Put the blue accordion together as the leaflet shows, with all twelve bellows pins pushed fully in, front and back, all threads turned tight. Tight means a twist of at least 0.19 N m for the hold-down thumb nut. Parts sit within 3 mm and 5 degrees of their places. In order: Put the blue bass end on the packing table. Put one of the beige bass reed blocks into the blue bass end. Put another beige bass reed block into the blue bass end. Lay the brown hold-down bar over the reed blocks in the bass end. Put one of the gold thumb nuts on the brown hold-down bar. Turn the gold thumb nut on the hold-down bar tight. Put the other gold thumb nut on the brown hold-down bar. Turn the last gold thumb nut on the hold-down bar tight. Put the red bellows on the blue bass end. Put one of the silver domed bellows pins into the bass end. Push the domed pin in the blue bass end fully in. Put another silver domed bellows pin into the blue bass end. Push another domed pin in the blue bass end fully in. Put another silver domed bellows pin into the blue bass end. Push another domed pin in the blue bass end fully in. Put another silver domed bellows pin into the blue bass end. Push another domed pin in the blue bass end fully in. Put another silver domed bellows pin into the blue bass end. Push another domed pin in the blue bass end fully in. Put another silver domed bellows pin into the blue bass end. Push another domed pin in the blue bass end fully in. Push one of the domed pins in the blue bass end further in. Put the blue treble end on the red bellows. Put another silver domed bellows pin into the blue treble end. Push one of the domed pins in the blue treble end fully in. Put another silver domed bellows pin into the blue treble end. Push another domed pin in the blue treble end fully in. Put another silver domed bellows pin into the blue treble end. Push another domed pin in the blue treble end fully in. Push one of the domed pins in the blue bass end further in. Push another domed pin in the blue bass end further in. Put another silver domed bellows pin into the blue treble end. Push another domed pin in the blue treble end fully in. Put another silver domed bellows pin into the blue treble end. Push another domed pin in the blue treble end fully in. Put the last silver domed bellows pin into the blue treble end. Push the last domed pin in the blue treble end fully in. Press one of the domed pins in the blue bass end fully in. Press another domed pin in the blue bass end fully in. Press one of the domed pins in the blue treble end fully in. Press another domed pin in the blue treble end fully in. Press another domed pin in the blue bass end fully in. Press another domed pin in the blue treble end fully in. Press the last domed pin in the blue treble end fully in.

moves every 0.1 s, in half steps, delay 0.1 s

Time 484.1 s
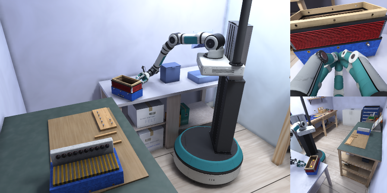C526 R477689715432525431479584550002t500491646i510497647m506508647r495508647l492497647e562591715

R500498500
hold
hold
hold
R496500492498500503500t500509495i488505493m493490493r508487491l516506490
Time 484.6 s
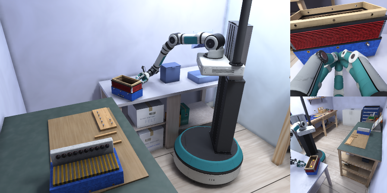C526 R477689715432525431480584550003t500491646i510497647m506508647r495508647l492497647e562591715

R490504486494498505500t500508496i490505494m493491494r508488492l514505491
R487506481494498505500t500507496i491504494m494492494r507489492l513505491
R487504481495498504500i491504495m495492495r507489493l513504492
R490502483t500506496i492503495r506490493l512504492
R492502487t500506497m495492496l512504493
